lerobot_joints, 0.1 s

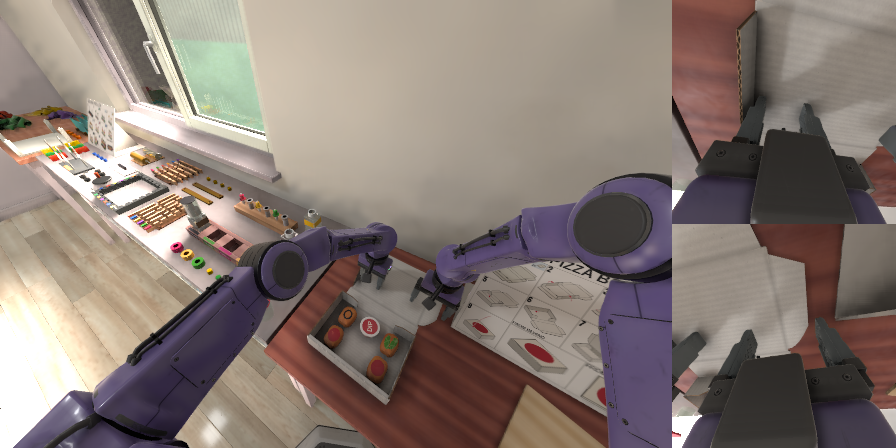R joints 132 2 3 104 4 -30 40, 489 -226 39, 2 4 -100, -47 -88 -5, 85. L joints 96 -19 36 42 -20 -72 35, 573 -59 15, 1 0 -100, -47 -88 0, 50. Torso joints 784. Base. Camera 129 10 667, 73 9 -67, 12 -99 0
{"right_j1.pos": 131.5, "right_j2.pos": 2.3, "right_j3.pos": 3.4, "right_j4.pos": 104.3, "right_j5.pos": 4.0, "right_j6.pos": -30.2, "right_j7.pos": 39.5, "right_grip.pos": 90, "left_j1.pos": 95.6, "left_j2.pos": -18.5, "left_j3.pos": 35.9, "left_j4.pos": 41.7, "left_j5.pos": -19.7, "left_j6.pos": -71.8, "left_j7.pos": 35.4, "left_grip.pos": 53, "t1.pos": 784.1, "forward.pos": 0.0, "left.pos": 0.0, "turn_left.pos": 0.0}

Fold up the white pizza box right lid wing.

{"right_j1.pos": 128.3, "right_j2.pos": 2.8, "right_j3.pos": 3.5, "right_j4.pos": 102.1, "right_j5.pos": 3.9, "right_j6.pos": -29.8, "right_j7.pos": 38.9, "right_grip.pos": 90, "left_j1.pos": 93.8, "left_j2.pos": -19.0, "left_j3.pos": 35.4, "left_j4.pos": 40.0, "left_j5.pos": -19.8, "left_j6.pos": -71.9, "left_j7.pos": 35.0, "left_grip.pos": 53, "t1.pos": 783.3, "forward.pos": 0.0, "left.pos": 0.0, "turn_left.pos": 0.0}
